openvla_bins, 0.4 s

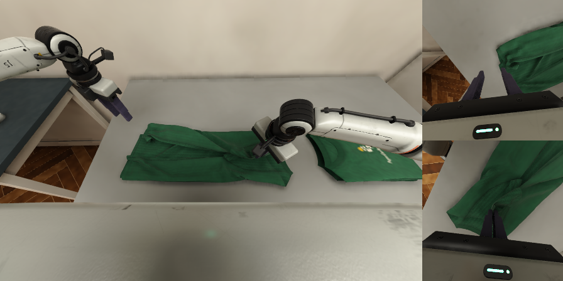R 178 51 536, 0 38 92, -50 -80 33, 4. L -351 -101 555, 0 47 88, 92 35 -19, 50. Base. Head 0 58. Camera 1350, 0 -53 -85

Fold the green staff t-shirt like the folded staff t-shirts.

129 146 130 142 110 85 4 128 128 128 128 128 128 100 128 128 128 128 128
